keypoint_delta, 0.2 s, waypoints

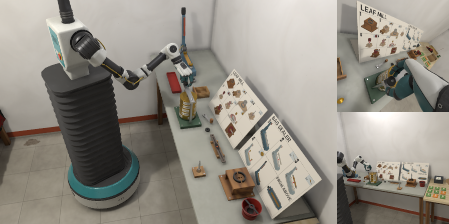R 106 994 1457, 0 100 0, 74 0 -67, 37, tips 15 21 124, 24 73 126, 6 73 125, -10 39 65, -21 39 59. Base. Camera 1215, 0 65 76, 100 0 0

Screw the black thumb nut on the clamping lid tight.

R499501500483500475518500524t500500500i500500500m500500500r500501501l500500500 B500500500
